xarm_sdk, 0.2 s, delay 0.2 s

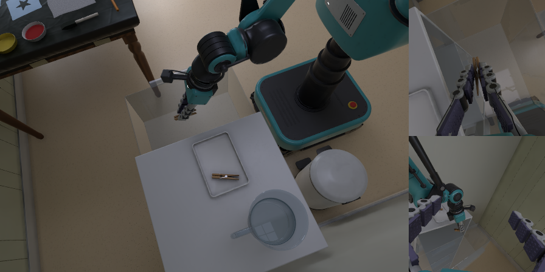R 517 -13 1220, 71 70 -7, 70 -70 15, 116. L 721 169 901, 42 -7 -90, -17 -98 0, 11. Camera 722 526 1568, -5 -37 -93, -94 34 -9
right.set_servo_cartesian([516.6, -13.0, 1220.5, 115.8, -80.4, 108.9])
right.set_gripper_position(850)
left.set_servo_cartesian([720.8, 168.5, 900.9, -179.8, -25.4, -10.1])
left.set_gripper_position(82)

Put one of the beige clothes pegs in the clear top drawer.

right.set_servo_cartesian([516.6, -13.1, 1220.5, 115.1, -80.4, 109.6])
left.set_servo_cartesian([730.7, 136.4, 781.1, -180.0, -22.3, -12.3])
left.set_gripper_position(1)
